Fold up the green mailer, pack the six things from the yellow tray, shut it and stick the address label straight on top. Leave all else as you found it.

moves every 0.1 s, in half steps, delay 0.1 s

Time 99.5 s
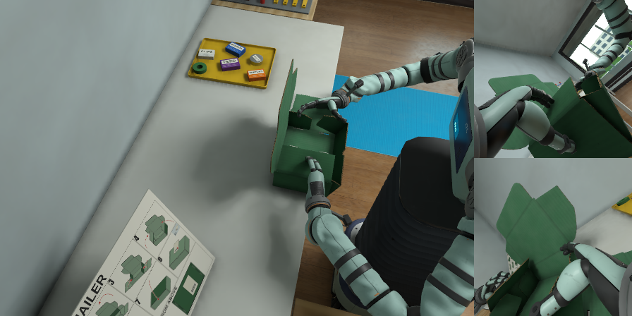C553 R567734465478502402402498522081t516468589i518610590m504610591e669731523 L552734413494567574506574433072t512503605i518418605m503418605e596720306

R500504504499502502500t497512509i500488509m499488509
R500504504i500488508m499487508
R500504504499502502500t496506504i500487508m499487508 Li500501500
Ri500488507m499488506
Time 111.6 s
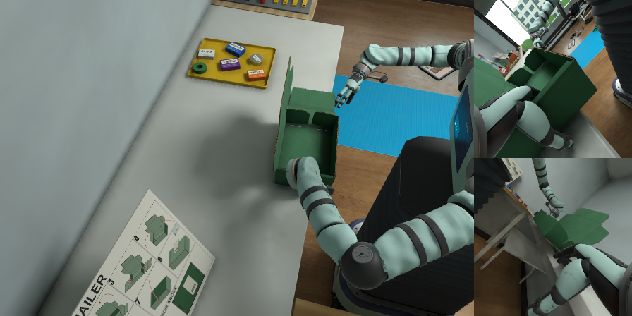C553 R596758509466586462442449437081t513488602i518591604m503590604e692720527 L550751418499600499476499403061t513497605i517422606m503424605e563690329

R491436488494496506500m500502500 Lt500492500i501502500m500502500
R485442479493496508500m500503500 Lt501488500i501505500m501504500
R485448475491496506500 Lt500503500i501502499m501500500
R487458476492496505500m499504500 Li501502500
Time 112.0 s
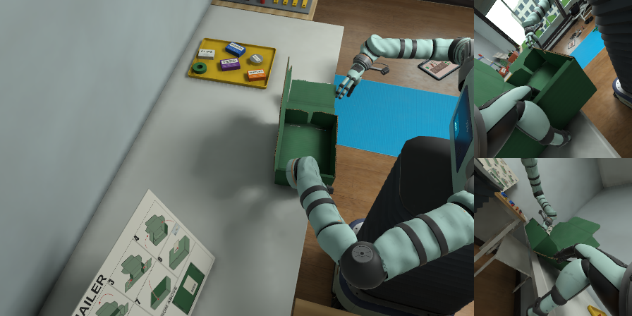C553 R593744505463582457446443438081t513488602i518591604m504589605e691716530 L550751418499600499476499403052t513489605i517423605m503426605e563690329

R492474483495496504500 Lt499510500i502502500
Rm499504499 Lt500507499i502503500m500498501
Rm499504499 Li502504500
Lt501500500m500498502
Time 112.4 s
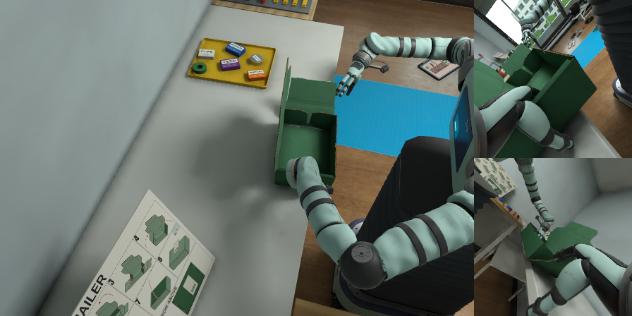C553 R592741503463581455448441438081t513488602i518591604m504590605e690716530 L550751418499600499476499403062t513499604i517422605m503425604e563690329

R498496496t500502501i500497501m499498500 Lt500498500i501504500
R487484483498500503500t500504502i500495502m499495500e487500506 Li501504501m501498502
R473474467494498506500m500495500
R463470457491496506500m500496500 Lm501497502
